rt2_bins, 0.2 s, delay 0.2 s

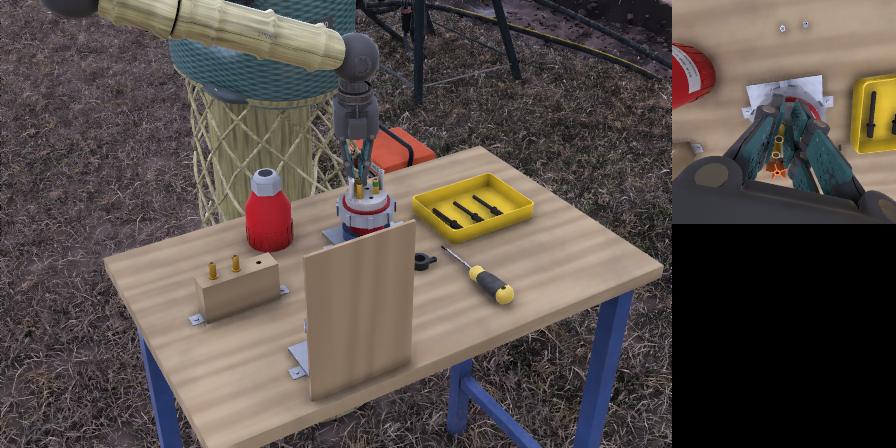R 581 -168 134, 0 1 -100, 49 87 1, 11. Base. Camera 1723 -943 913, -71 45 -54, 55 84 -2

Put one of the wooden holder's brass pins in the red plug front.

0 128 128 128 128 128 128 207 128 128 128
